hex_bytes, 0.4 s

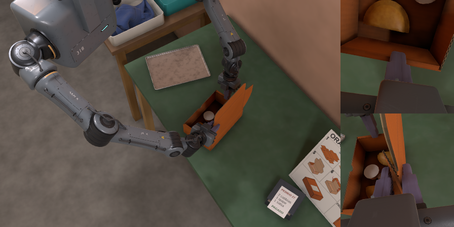R 92 1429 823, 52 50 69, 80 -1 -60, 18. L 169 1530 1042, -5 99 -15, -75 7 66, 0. Base. Camera 1618, -6 85 53, 100 7 0

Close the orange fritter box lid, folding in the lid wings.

80781880080C8067FCEAD800800800800800800FFF800800800
